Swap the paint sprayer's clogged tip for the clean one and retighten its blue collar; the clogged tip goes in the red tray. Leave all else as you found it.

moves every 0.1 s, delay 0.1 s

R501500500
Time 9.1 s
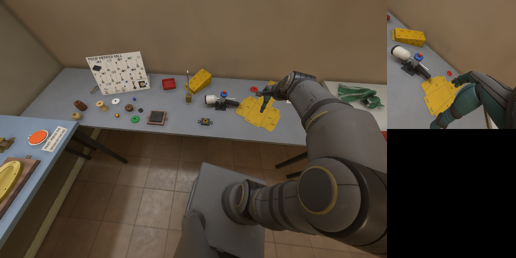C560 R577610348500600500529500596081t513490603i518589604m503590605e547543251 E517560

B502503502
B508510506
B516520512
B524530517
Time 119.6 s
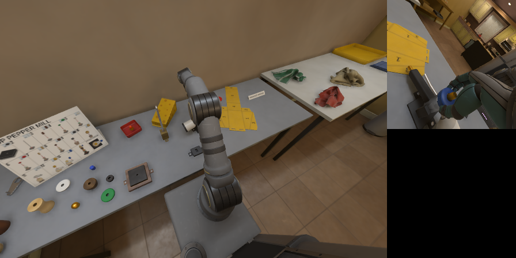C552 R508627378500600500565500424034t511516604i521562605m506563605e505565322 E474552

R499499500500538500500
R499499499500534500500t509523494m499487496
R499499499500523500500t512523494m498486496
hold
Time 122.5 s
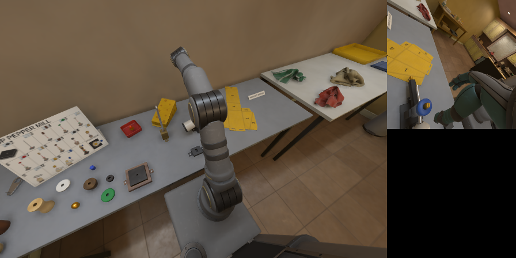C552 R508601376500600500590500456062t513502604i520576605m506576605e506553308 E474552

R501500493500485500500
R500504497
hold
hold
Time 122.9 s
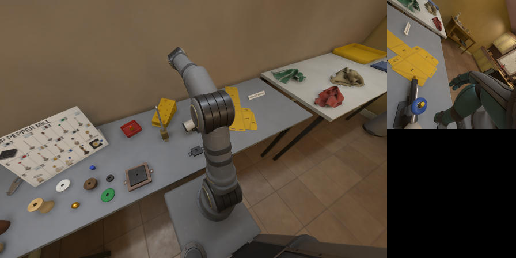C552 R513601374500600500596500472062t513502604i520576605m506576605e513551304 E474552

hold
hold
hold
hold
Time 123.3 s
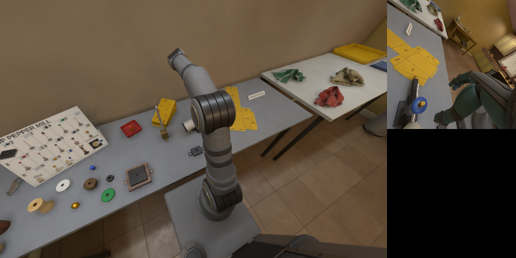C552 R508601373500600500596500471062t513502604i520576605m506576605e507551304 E474552

hold
hold
hold
hold
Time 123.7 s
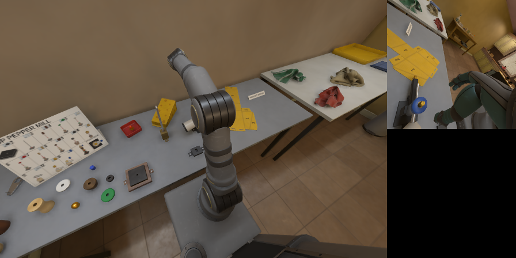C552 R513601373500600500596500473062t513502604i520576605m506576605e513551304 E474552

done
